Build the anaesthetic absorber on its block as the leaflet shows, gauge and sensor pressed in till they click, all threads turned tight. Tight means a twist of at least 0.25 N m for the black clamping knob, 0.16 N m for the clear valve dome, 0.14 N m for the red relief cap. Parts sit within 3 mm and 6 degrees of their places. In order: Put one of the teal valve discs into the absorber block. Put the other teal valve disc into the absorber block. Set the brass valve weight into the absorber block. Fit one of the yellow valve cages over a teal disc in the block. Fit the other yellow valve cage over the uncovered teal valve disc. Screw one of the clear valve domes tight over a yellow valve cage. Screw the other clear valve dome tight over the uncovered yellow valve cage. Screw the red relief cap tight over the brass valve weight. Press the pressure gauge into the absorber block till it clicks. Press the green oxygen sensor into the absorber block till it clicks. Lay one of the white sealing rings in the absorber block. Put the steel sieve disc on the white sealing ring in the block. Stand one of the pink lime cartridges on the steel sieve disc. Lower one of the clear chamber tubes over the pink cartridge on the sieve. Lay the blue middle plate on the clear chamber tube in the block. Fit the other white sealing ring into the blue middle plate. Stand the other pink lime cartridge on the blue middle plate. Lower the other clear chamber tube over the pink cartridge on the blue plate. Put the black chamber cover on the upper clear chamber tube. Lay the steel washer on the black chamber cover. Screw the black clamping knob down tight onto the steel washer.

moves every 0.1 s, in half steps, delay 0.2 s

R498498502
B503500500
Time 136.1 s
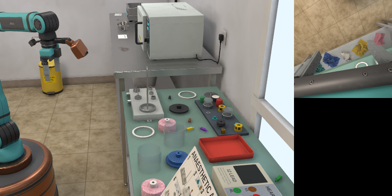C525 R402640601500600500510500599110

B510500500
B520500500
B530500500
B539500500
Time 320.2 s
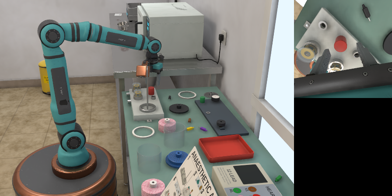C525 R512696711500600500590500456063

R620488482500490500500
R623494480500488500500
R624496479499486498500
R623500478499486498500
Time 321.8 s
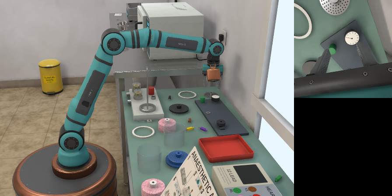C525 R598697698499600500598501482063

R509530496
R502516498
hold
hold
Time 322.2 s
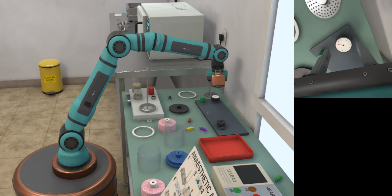C525 R602704697500600500598500482063

hold
R498512498
R500526498
R499540496
R499544496
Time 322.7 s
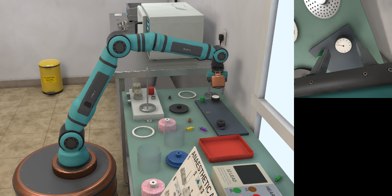C525 R602705697500600500598500482063

R498536498
R498528498
hold
R498504498
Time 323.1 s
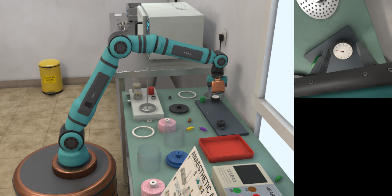C525 R603713697500600500598500482063

hold
hold
R498496498502500500476
hold
hold
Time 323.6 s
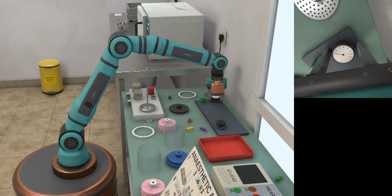C525 R602715697500600500598500482063

hold
hold
R500496498500500500492
hold
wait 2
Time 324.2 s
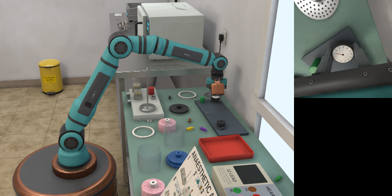C525 R602715697500600500598500482046

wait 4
R498496498
hold
hold
R498476498
R494454499
R480430504
R459422512
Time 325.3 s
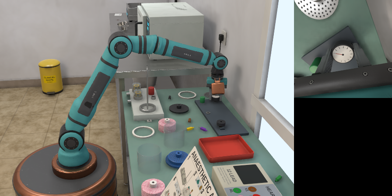C525 R603713697500600500598500482046

R431430521
R404442530
R387460537500502500500
R379468538
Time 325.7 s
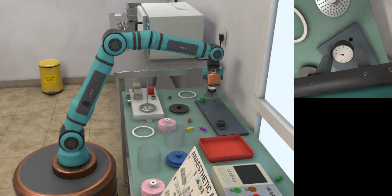C525 R594701699500600500598500482046

R377476539
R375476538
R375478538500502502500
R375480539
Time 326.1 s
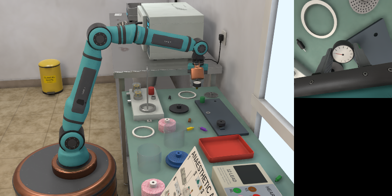C525 R576696706501600500598499481046

R375482539
R375484540500502500500
R375486540
R376488540
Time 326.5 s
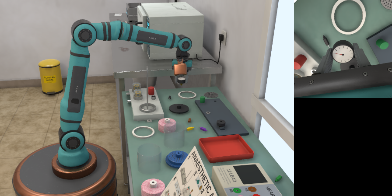C525 R554693713500600500598500480046

R377490538500502502500
R377492538
R379500538
R387510535
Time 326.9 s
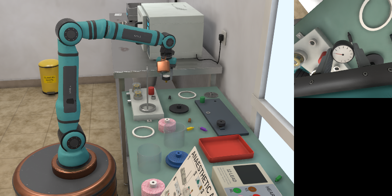C525 R530692721500600500598499478046

R410528528
R437542520
R465546510
R484538503
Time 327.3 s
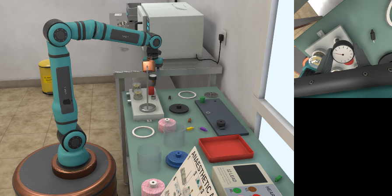C525 R513694727500600500598500478046

R494522499
hold
hold
hold
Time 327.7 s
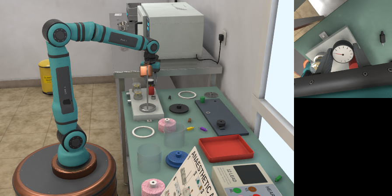C525 R508701728500600500598500478046

R498498500
R498502500
R498506500
R500508498
R500508498
R500508498
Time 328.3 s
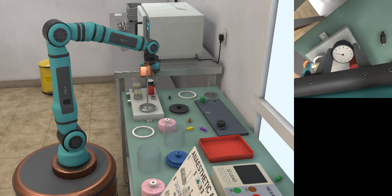C525 R508702728500600500598500478046

R498508498
R498510498
R498510498
R498510498
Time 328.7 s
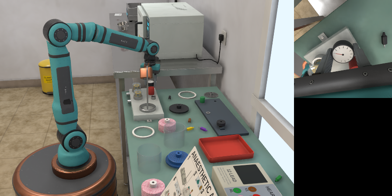C525 R508704728500600500598500478046

R498510498
R498512498
R498516498
R498520498
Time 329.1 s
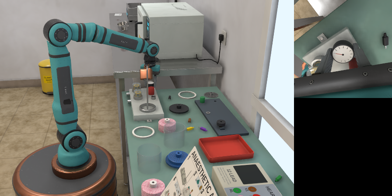C525 R509706728500600500598500478046

R498524498
R498528498
R498532498
hold
R496532499
R498498498500500500500
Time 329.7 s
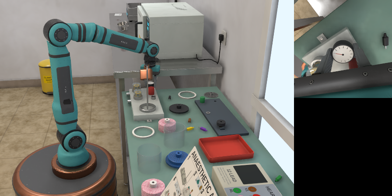C525 R509706728500600500598500478046

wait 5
R496494499
R496492499
R496490499
hold
hold
R498496498
hold
